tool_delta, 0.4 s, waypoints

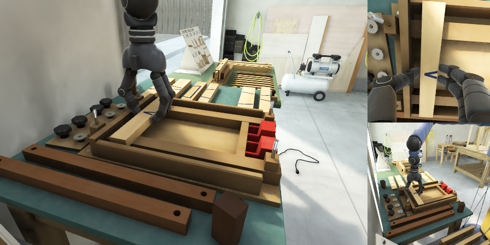R -98 242 526, -1 100 -1, 95 1 -31, 40, tips 0 -31 176, 15 31 177, -15 31 178. Base. Camera 310, 0 46 89, 100 -1 0

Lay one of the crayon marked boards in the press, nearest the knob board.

R499485483521502501499t500501500i500499500m500499500 B500500501
